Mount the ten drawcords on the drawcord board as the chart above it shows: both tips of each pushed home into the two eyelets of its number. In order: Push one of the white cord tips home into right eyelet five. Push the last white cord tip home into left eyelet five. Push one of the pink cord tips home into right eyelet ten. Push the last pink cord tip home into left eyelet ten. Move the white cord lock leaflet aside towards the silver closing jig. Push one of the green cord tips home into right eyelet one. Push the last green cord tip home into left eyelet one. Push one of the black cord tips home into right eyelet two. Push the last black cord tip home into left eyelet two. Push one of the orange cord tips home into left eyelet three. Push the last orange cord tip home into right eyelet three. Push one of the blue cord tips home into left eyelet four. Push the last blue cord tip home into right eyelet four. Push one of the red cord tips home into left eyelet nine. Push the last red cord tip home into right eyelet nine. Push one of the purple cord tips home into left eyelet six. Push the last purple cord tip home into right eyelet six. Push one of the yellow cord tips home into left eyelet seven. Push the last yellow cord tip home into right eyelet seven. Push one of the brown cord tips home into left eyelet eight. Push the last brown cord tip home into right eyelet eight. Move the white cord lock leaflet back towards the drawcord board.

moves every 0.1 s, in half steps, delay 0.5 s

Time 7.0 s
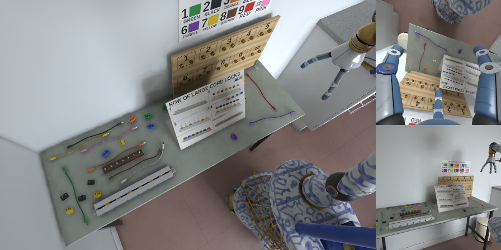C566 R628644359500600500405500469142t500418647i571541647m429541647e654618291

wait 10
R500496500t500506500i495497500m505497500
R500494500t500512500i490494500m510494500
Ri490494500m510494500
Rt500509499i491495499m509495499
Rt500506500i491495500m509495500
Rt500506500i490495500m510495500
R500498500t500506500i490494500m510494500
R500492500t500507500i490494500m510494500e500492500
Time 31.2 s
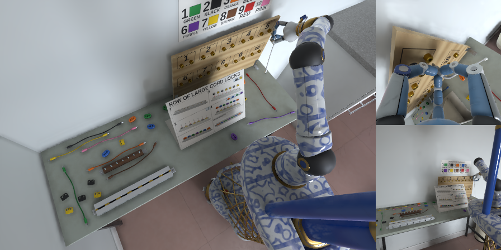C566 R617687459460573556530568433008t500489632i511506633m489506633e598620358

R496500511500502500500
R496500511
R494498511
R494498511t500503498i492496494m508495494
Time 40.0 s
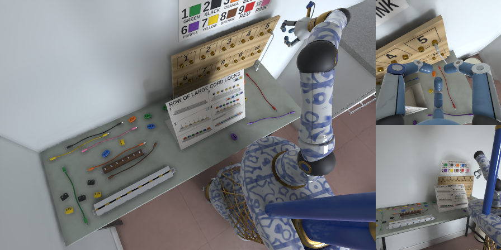C566 R624673444477579557591539483025t500479633i518510632m482510632e591607345

R490602514506422445500e487554534
R492602513506422447500e491556534
R492602513504420447500e492558531
R492600511504420447500e492562529
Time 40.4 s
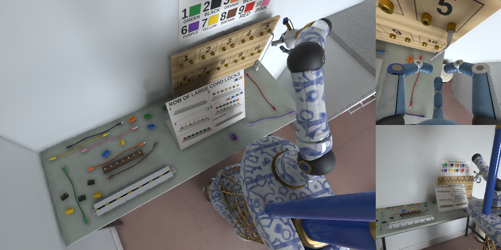C566 R622694446483584552592495538025t500479633i518510632m482510632e589615352

R494590511503426453500
R493578509500438462500
R495556507500456472500
R496534503502472484500
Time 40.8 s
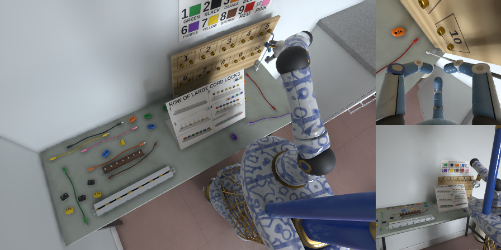C566 R621716449489587548548463579025t500479633i518510632m482510632e587627359

R498514500501486492500
hold
hold
hold
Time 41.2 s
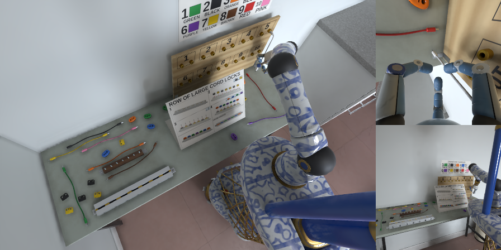C566 R619734451494590544491456589025t500479633i518510632m482510632e586638364

hold
hold
R502498500
hold
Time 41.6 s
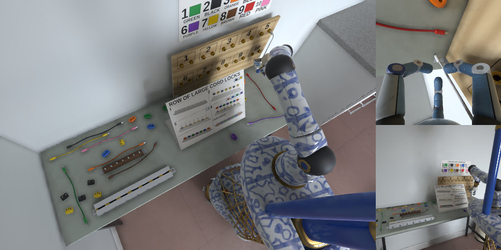C566 R619737451495590544481456588025t500479633i518510632m482510632e586639364

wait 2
R501514506500500502500
R500528512499500506500
R501544520499500508500e519542519
R499552522499500508500
R499548520499500506500
R498536516
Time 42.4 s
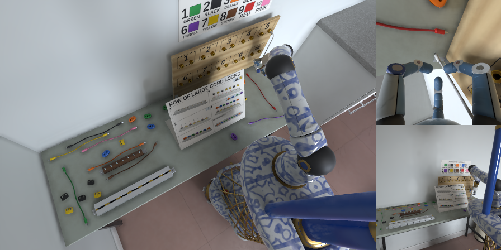C566 R619738452495590544481456588025t500479633i518510632m482510632e587640364

R497522510
R497512507
R498506502
hold
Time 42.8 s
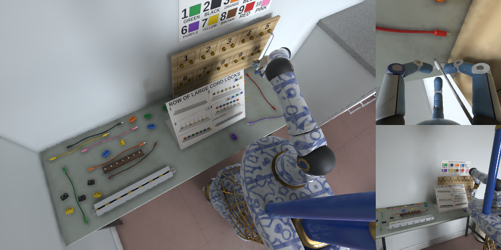C566 R619748456490590542484457589025t500479633i518510632m482510632e591649369

R500500500
hold
Rt500503500i498499500m502499500
Rt500505500i496498500m504498500
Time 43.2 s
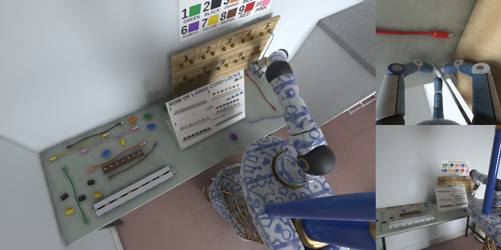C566 R619752457490590542484456589025t500479633i518510632m482510632e593652370

Rt500505500i496498500
Rt500504500i496498500m504498500
Rt500504500i496498500m504498500
Rt500504500i496498500m504498500
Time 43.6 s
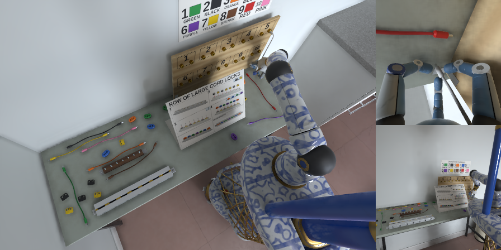C566 R619752457490590542484456589025t500480633i518510632m482510632e593652370

Rt500504500i496498500m504498500
Rt500505500i500501500m499500500
Rt500505500m499501500
Rt500505500
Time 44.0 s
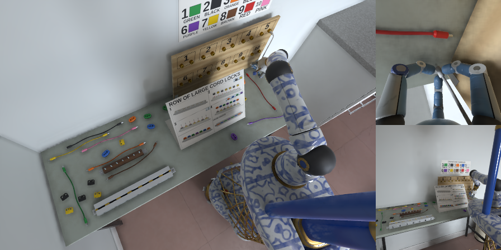C566 R619752457490590543484456589014t500486633i513507633m487508632e593652370

Ri499500499m501500499
Rt500504496i492495494m508495494
Rt500508492i485491489m515491489
Rt500511489i481489484m519489484
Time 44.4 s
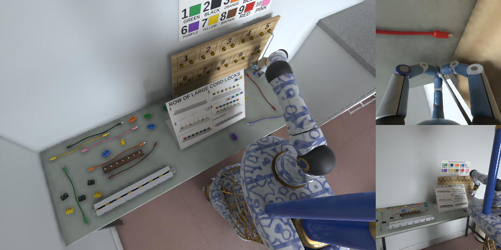C566 R619752457490590543484456588009t500491633i513507633m487507633e593652370

Ri482490485m518491486
hold
hold
hold
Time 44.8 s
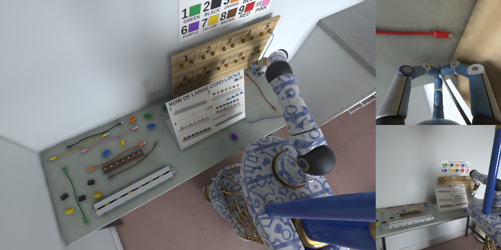C566 R619752457490590543484456588006t500494632i512506632m488506632e593652370

hold
R501498494
R500496488
R500494486
R500494488
R499496492
hold
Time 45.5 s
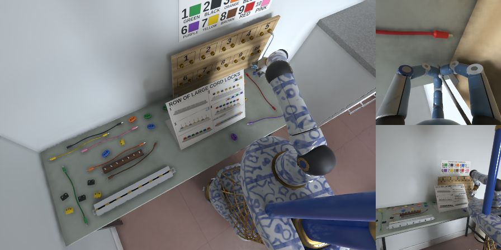C566 R619752457490590543484456589006t500494632i512506632m488506632e593652369

R500500500
hold
R500500500500500502500
R497496496499508506500
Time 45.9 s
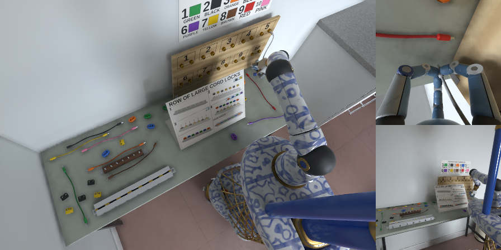C566 R619751455490590543484456588006t500494632i512506632m488506632e592649369

R493490491500520512500
R483482480498536525500
R476474473495552537500e490462487
R471468468493568548500
R466466463490576554500
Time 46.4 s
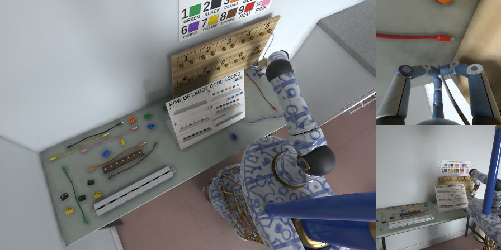C566 R619751455489590543485456589006t500494632i512506632m488506632e592649369

R464464461488578558500
R466460463486578559500
R471452470485576561500e511442476
R479440479487574565500
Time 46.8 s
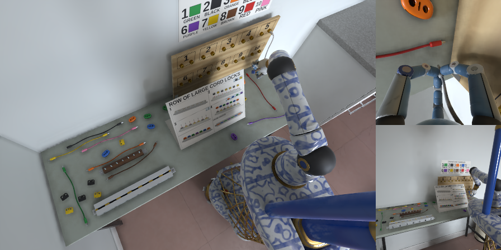C566 R615746450484588545521459589006t500494632i512506632m488506632e590641366

R488424490490572566500
R498410498492570568500
R503402506494566572500
R508402511495562576500
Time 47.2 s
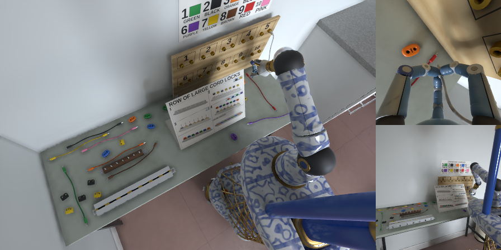C566 R607738442476583550579487560006t500494632i512506632m488506632e591628361

R515404518497556579500
R519410521500550581500
R522418523504542580500e546488493
R520426523507532578500e541498502
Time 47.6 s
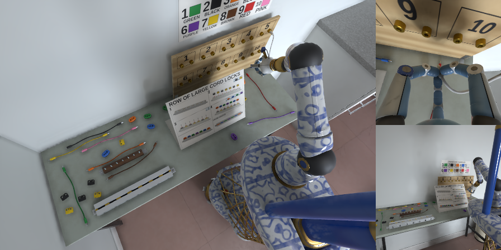C566 R605721441466572560593534512006t500494632i512506632m488506632e599614354

R513436522512522567500
R503448522512514551500
R492466517511506531500
R488480512508502515500
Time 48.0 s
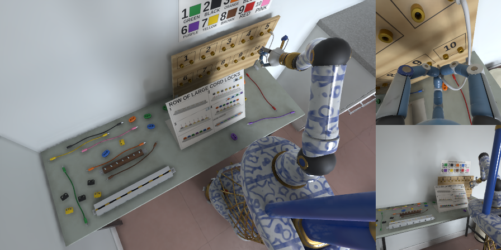C566 R607701445458551575557579478006t500494632i512506632m488506632e610607350

R491490509505500507500
R493494507
R497498505
hold
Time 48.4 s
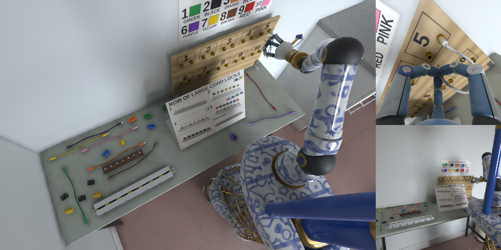C566 R609688450454526585515596478006t500494632i512506632m488506632e615608351

hold
hold
hold
hold
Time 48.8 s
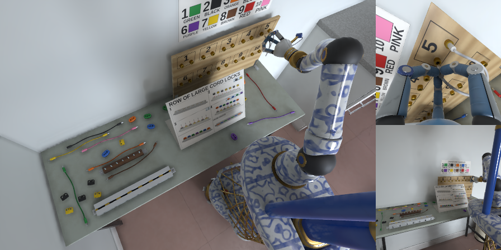C566 R607685452453522585510598481006t500494632i512506632m488506632e615608352

hold
R498502502
R497504505
R493504507502500498500
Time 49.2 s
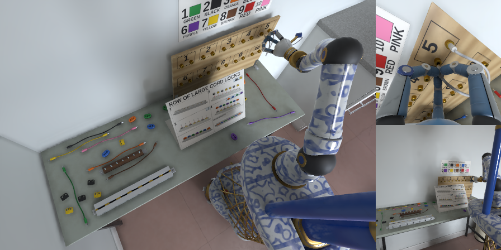C566 R607685452453521585510598481006t500494632i512506632m488506632e615608352

R491504507
R491502509
R494500511
R496498511
R495500509
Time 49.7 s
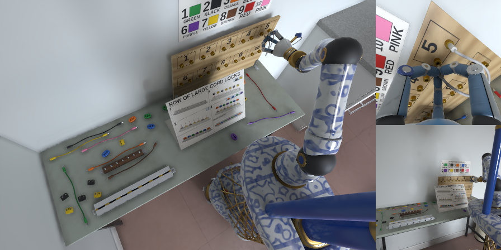C566 R607686453453521585510598481006t500494632i512506632m488506632e615609353

R492500511
R490500514
R490500516
R488498516
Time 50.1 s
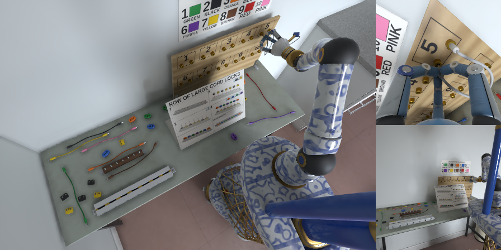C566 R605686455453521586511598482006t500494632i512506632m488506632e614610353

R488498516t500511492i482489485m518489486
R488500516
R490500512
Rt500511491m518490485
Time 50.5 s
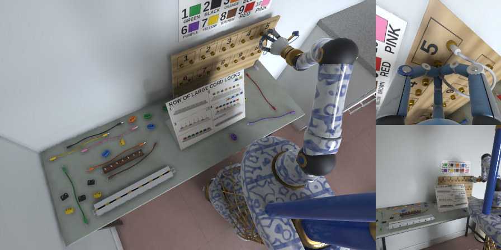C566 R604686456453522586511598481006t500494631i512506632m488506632e614611354

R490500512500500502500
hold
Rt500509493i485492489m514492489
R492502511t500503498i494497497m505497497
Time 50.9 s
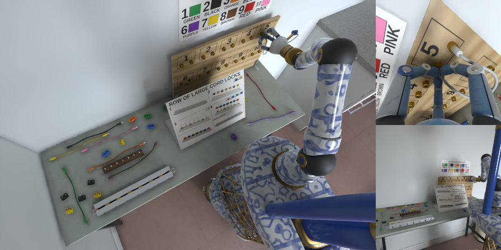C566 R604686457453522586511598481006t500494631i512507632m488506632e613611354

R491502509t500499500i500500501m500500501
R493502507t500498500i501500500m499500500
R496502503t500497500i502501500m498501500
R501500496t500497501i502502500m497502500
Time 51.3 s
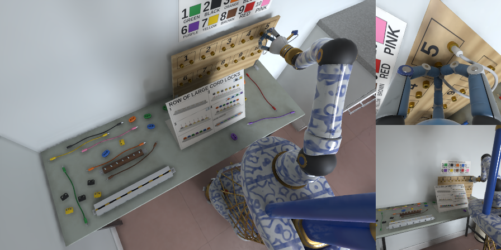C566 R604686457453522586510598481006t500494631i512507632m488506632e613611354

R505500493t500492501i505504500m495503500
R507500491t500486501i510507500m490506501
R510500484t500482503i513508500m487508501
R515498476t500486502i509505500m491506500
R518498469t500492501i503502500m496503500
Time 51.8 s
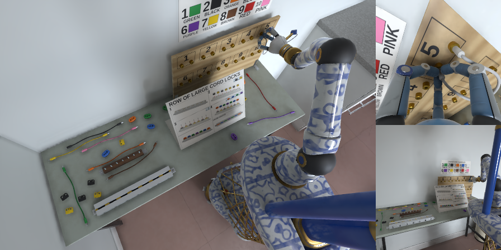C566 R603686458453521586510598481009t500492631i514507632m487507632e613611354

R517494461
R514490459t500499499
R509488464
R504490475
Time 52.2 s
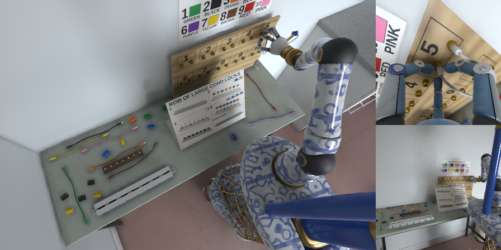C566 R605687455453521586510598481036t500476633i524514632m477513633e614610353

R500494488
hold
hold
hold
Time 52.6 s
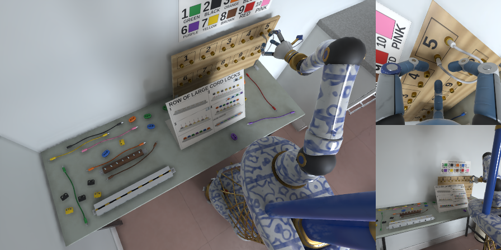C566 R608685447453521586510598482042t500471633i525514632m475515632e616606349

hold
B500503500
B499508500
B498513500
B498519500
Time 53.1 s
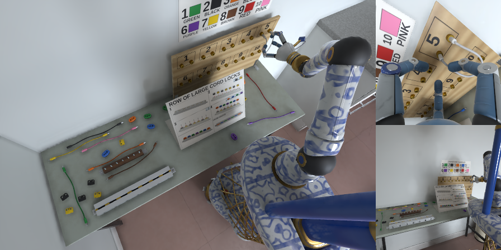C566 R608684445453521586510598482042t500471633i525514632m475514632e616605348

B497525500
B497530500
B496534501
B496539501
B495543501
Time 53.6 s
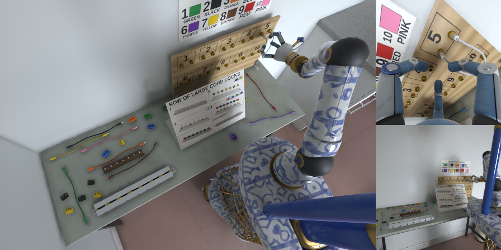C566 R605684443453521586510598482042t500471633i525514632m475514632e611605346

B495546500
B494549500
B494552501
B494555501
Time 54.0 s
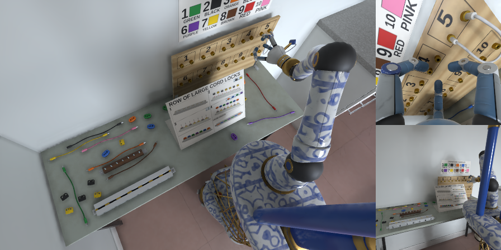C566 R592684438453521586510598481042t500471633i525514632m475514632e598605340

B494556501
B494556501
B493556501
B493556500
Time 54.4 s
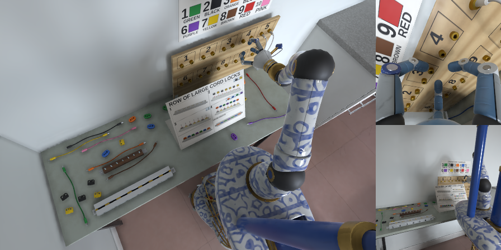C566 R574684430453521585510598481042t500471633i525514632m475514632e579605332

B494554500
B495552501
B494550501
B494548501
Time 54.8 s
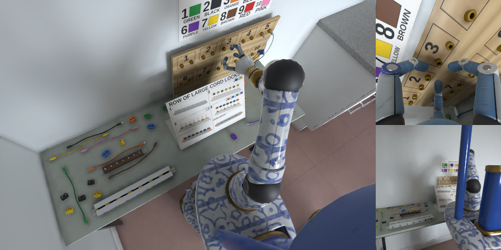C566 R551684420452521585510598482042t500471633i525514632m475514632e557605322

B495545500
B496540500
B496536501
B496531501
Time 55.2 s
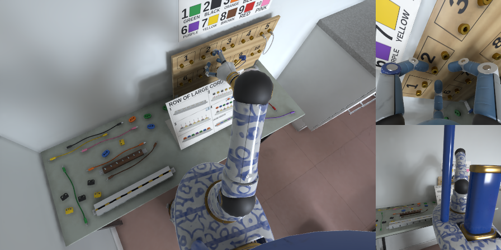C566 R530684411452521585510598482042t500471633i525514632m475514632e536605313

B497526500
B498521500
B498516500
B499510500
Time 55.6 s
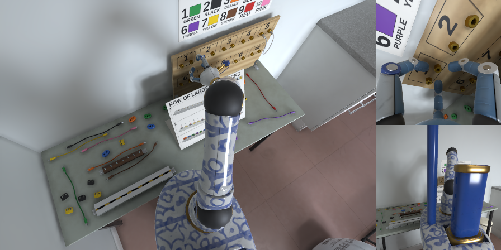C566 R513684403452521585511598482042t500471633i525514632m475514632e520605306

hold
hold
hold
hold
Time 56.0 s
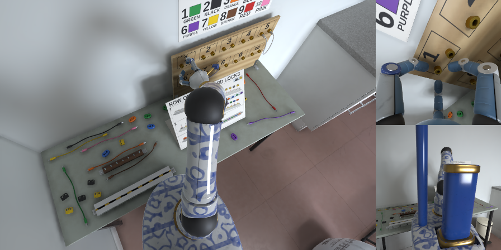C566 R504684399452521585510598482042t500471633i525514632m475514632e512605302

hold
hold
hold
R492500499500496498500
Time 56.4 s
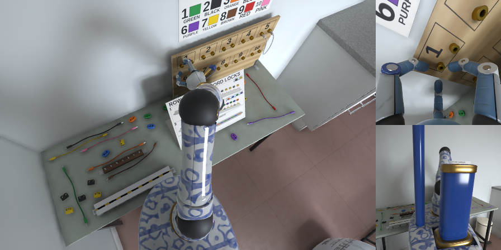C566 R502684398452521585510598482042t500471633i525514632m475514632e511605302

R473504496501488492500
R446510490504478485500
R419514484507466477500
R395520473509452468500
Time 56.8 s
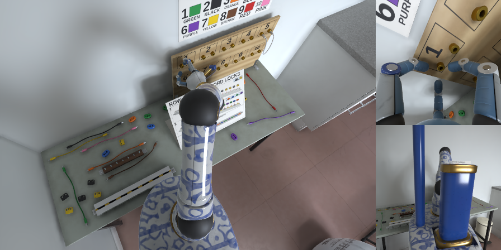C566 R502684398452521585510598482042t500471633i525514632m475514632e511605302

R378528457513440462500
R364536441518428457500e470508504
R357542422525418452500e466510505
R363548405531408451500e460510504
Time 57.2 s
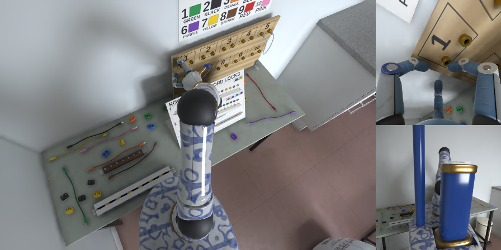C566 R491686396442524578523596487042t500471633i525514632m475514632e508605302

R373554389537396450500e454514503
R390560381541388451500e449516499
R413562377546380453500e445516496
R438562382550374456500e443514494
